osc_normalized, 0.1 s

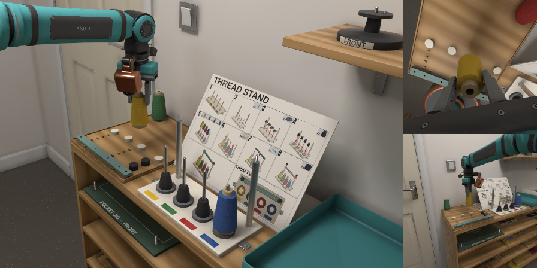R 666 -105 175, 1 1 -100, 35 -94 0, 44. Camera -222 -841 648, 77 44 -46, 52 -86 4

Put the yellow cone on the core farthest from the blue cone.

[-0.091, -0.128, 0.064, 0.000, 0.000, 0.000, 0.31]
